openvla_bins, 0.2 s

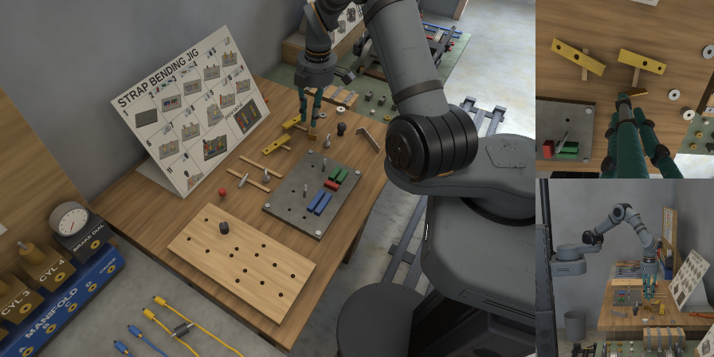R 126 -178 997, 2 64 77, -31 -73 61, 26. Base. Camera 741, -2 -63 -77

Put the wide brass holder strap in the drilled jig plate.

126 120 144 126 134 133 52 128 128 128
